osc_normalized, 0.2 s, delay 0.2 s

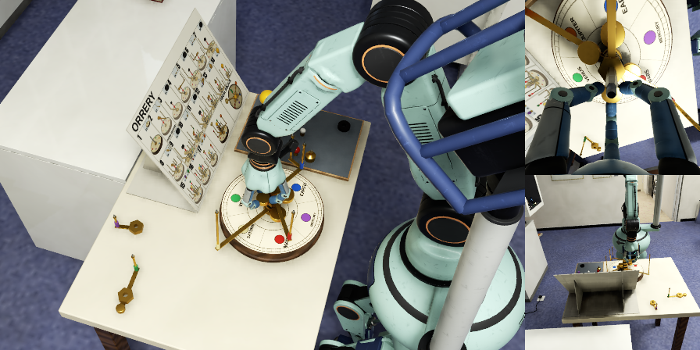R 348 -5 125, -2 -5 -100, -61 79 -3, 26, tips 0 -22 145, 18 9 145, -19 9 146. Base. Camera 113 698 1265, 19 -54 -82, -92 -38 4

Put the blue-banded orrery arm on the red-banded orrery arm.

[-0.006, 0.001, -0.006, -0.001, 0.000, 0.042, 0.70, -0.006, -0.028, 0.008, 0.038, 0.032, 0.020, -0.021, 0.001, 0.008, 0.000, 0.000, 0.000]
